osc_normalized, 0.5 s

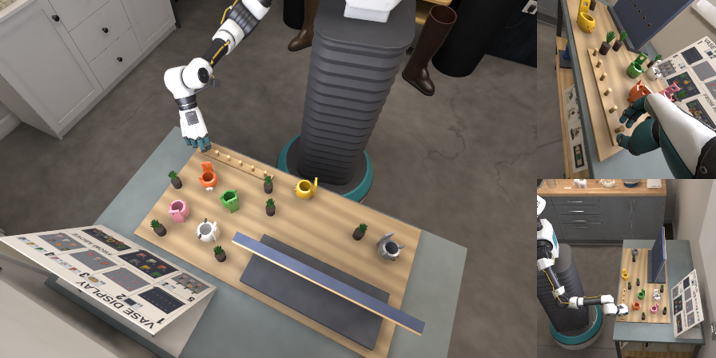R 471 -440 58, 0 1 -100, 84 54 0, 17, tips 15 31 125, 24 63 125, 6 62 126, -10 40 66, -22 39 59. Base. Camera 1034 -66 914, -49 -13 -86, -25 97 -1

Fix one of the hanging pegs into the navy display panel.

[0.002, -0.001, -0.069, 0.000, 0.000, 0.000, 1.00, 0.001, 0.048, 0.001, 0.000, -0.052, 0.001, 0.000, -0.058, 0.001, 0.000, 0.000, 0.000, 0.000, 0.000, 0.000, 0.000, 0.000, 0.000]
